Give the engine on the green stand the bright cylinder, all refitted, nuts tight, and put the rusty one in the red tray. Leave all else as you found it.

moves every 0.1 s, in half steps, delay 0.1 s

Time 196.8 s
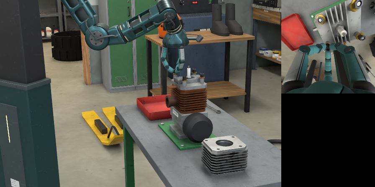C517 R529598649499600500436499423013t500484651i512507652m488507651e458562639

R500500500499602498500t500509496i488493493m511494494
R501500502499564498500t500510495i487492492m513493492
R501498502499516498500i488493493
R501498502500458500500t500509496m512493493
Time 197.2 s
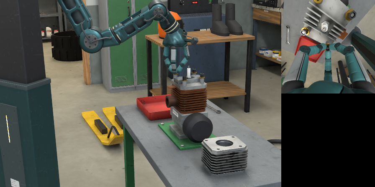C517 R529598649500600500404500471010t500486651i510506651m488507651e451566642

R503498501500412500500
R503498501500394500500t500508497i489494494m510494495
R500498500500390500500t500506497i491495495m508495496
R500500500500390500500t500502499i497498499m503498499
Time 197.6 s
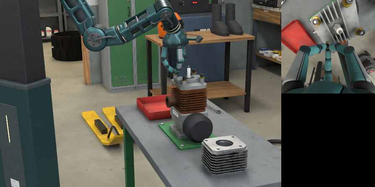C517 R529598648500600500440500420009t500486651i510506651m489506651e456564640

R501500502502406499500t500499500i501500500m499500500
R500498500503484501500t500498500i501501500m499501500
R500500500501566502500
R498500501498602501500
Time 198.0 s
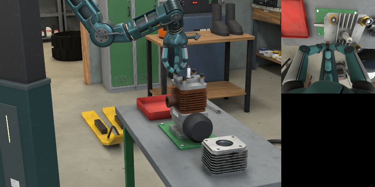C517 R529598648500600500472500404013t500484651i511507651m487507651e463559637

R498500501499608498500t500500501i500500501m498501501
R498500501499610498500t500502501i502501501
R501500502500602500500t500503501
R501500502500562500500t500504500
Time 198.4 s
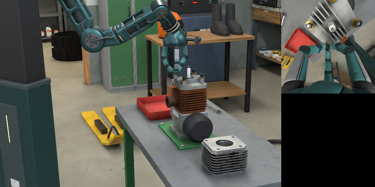C517 R529598649500600500411500455015t500484652i513507652m486508652e453565641

R501500502499514498500t500505500
R499500498500458500500t500503500
R497500499500414500500t500503498i494497498m505497498
R499500498500394500500t500508495i489494494m511494494
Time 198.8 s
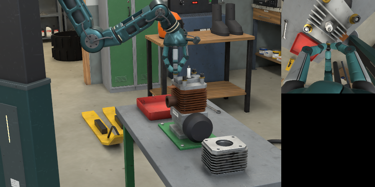C517 R529598649500600500413500450014t500487653i514508652m486508652e452565642

R499500498500390500500t500510494i487493493m512493493
R500500500500390500500t500506497i493496496m507496496
R500498500501406502500t500499499i500500499m501500499
R499498498503482501500t500495500i505503501m496502501
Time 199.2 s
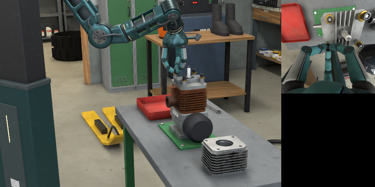C517 R529598649501600499476499403009t500487652i511506651m488507651e461561638

R499498498501564502500t500495501i505503502m496502502
R497498499500602500500t500495501i505503502m496502502
R497498502500608500500t500502501i499499501m501500501
R499500503500608500500t500505500i496497500m504497500
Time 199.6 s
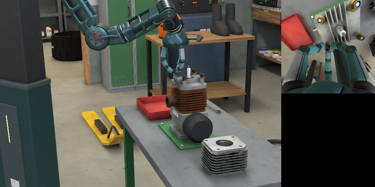C517 R529598648500600500436500423020t500481653i516509653m484509653e458562639

R501500502499600498500t500506500i495497500m505497500
R501500502499562498500t500501499i495497499m505497499
R501500502499522498500i495497499m501499499
R500500500500504500500t500504499i496498498m504497498
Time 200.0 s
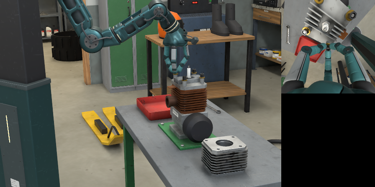C517 R529597649500600500404500471011t500486653i511507653m488507653e451566642

R500500500t500509497i491495495m510494495
R500500500500492500500t500510496i489494493m513493493
R500500500500454500500i489494493
R500500500500414500500
